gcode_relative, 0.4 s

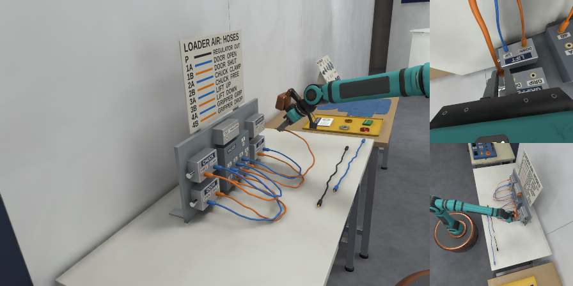R 810 -33 168, 70 5 -71, -8 100 -1, 13. Camera 63 1135 650, 66 -66 -36, -73 -68 -8

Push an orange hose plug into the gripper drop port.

G91 G1 X28.5 Y11.7 Z2.7 A0.1 B-0.3 C4.8 S0.1
